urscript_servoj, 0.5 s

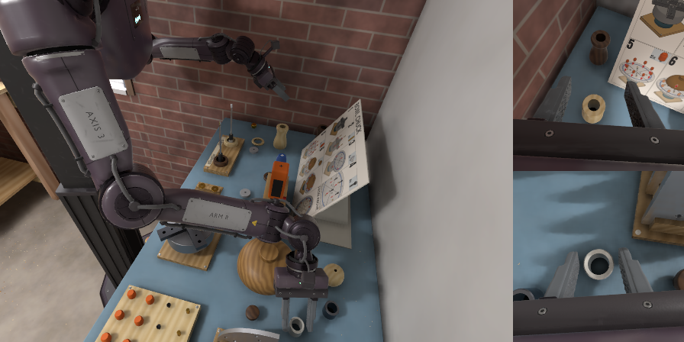R joints 12 23 -26 61 39 -77 77, 458 -458 35, -6 -61 -79, -100 9 0, 44. L joints -13 26 -8 119 -9 -55 34, 524 232 239, 74 0 -67, 0 -100 0, 60. Torso joints 946. Base. Camera 296 -654 680, 13 73 -67, 99 -11 8
servoj([0.2168, 0.4041, -0.4478, 1.0653, 0.6740, -1.3427, 1.3496]) # right
rq_move(154) # right
servoj([-0.2209, 0.4502, -0.1447, 2.0774, -0.1532, -0.9573, 0.5897]) # left
rq_move(117) # left
set_torso([0.946])
set_base([0.000, 0.000, 0.0000])

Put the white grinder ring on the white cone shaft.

servoj([0.2125, 0.4075, -0.4552, 1.0706, 0.6786, -1.3378, 1.3509]) # right
rq_move(181) # right
set_base([0.000, 0.000, 0.0001])
